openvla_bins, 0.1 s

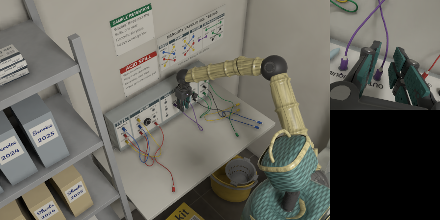R 103 -24 1976, 0 65 76, -73 52 -44, 26. Base. Camera 1539, -7 -70 -71

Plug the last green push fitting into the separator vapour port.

136 130 127 126 117 117 58 128 128 128
